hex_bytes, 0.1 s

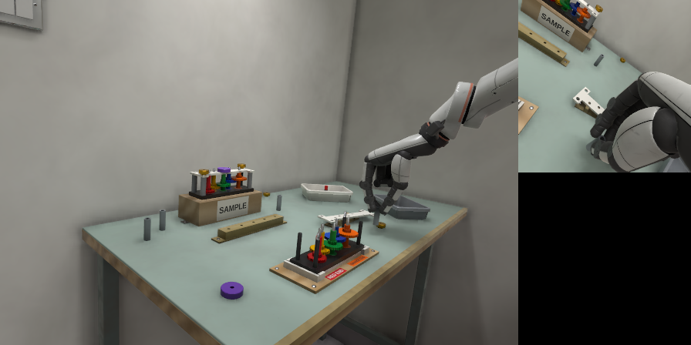R 314 190 756, -4 100 3, -67 -5 74, 3, tips 22 54 177, 34 78 178, 9 79 178, -14 57 89, -30 56 80. Base. Camera 1065, 1 17 99, 100 -7 0

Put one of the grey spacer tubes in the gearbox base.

88080471C8057E484CFFF8008008008008008008008008008018027E8800800800800800800
